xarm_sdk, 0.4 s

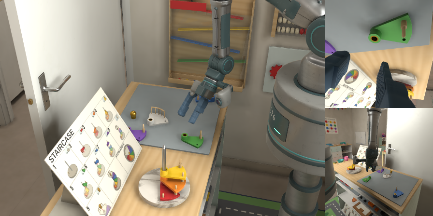R 405 -218 111, 53 36 -77, -55 84 2, 46. Base. Camera 711 1055 1044, -12 -82 -56, -99 15 -1
arm.set_servo_cartesian([405.2, -218.1, 111.0, 178.8, 39.6, -147.5])
arm.set_gripper_position(438)
base.move(0.0, 0.0, 0.0)

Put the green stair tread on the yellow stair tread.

arm.set_servo_cartesian([386.0, -231.9, 94.5, 178.9, 38.9, -150.4])
base.move(0.1, -0.2, 0.0)
